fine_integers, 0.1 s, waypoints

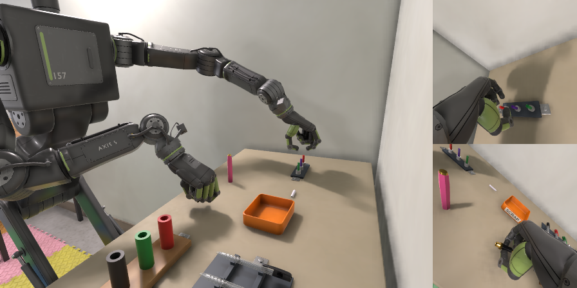R 474 33 774, -2 6 -100, 99 14 -1, 0, tips 17 34 106, 19 52 107, 6 45 63, -10 43 56, -22 42 50. L 653 372 831, 0 0 -100, -90 -43 0, 11, tips 18 -28 107, 17 -66 108, 6 -43 74, -10 -40 66, -22 -39 60. Base. Camera 786 -435 1087, -47 84 -27, 88 48 -4
47449,3254,77422,-20270,-23285,-558,0,1721,3376,10644,1920,5177,10711,628,4528,6255,-993,4324,5597,-2198,4224,5050,65345,37222,83145,26499,-16805,-14,1119,1752,-2841,10652,1741,-6585,10771,598,-4335,7405,-1014,-4024,6601,-2161,-3879,5984,0,0,0

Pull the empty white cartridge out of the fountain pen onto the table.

47486,3157,76302,-20263,-23267,-627,0,1772,4606,9702,2341,3514,9549,623,4388,6391,-1016,4265,5584,-2145,4176,5078,65337,37165,83167,26496,-16808,-13,1189,1755,-2832,10653,1723,-6603,10746,607,-4402,7389,-1018,-4029,6594,-2089,-3974,5924,-20,14,4
